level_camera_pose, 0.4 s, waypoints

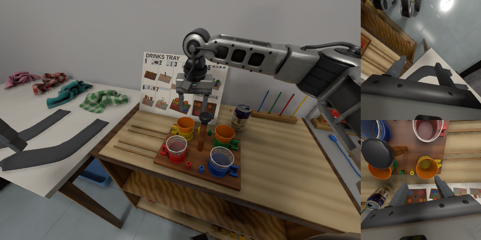R 45 279 387, 1 100 5, -99 1 11, 69. L -360 202 148, 0 100 0, -98 0 -22, 75. Base. Head -13 41. Camera 445, 0 66 75, 100 0 0
R511570347501600505401501511069 L410551287500600500402500478075 B500500500 E500500

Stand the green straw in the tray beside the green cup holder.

R541565356504599514403500525064
